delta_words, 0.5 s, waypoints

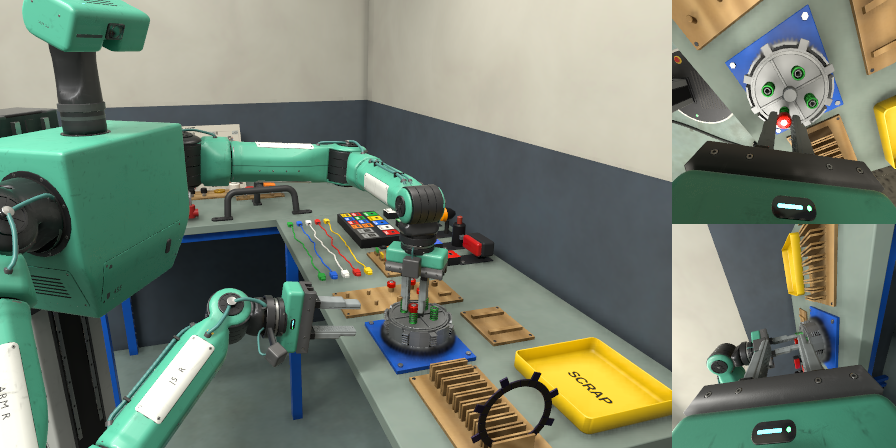R 23 438 775, 95 16 26, -16 99 -5, 40. L 154 480 901, -1 100 0, 92 1 -40, 21. Base. Camera 585, 0 33 95, 100 0 0

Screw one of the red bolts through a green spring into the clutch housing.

R right 0 L right 0 cw 22 close 6 B500500500
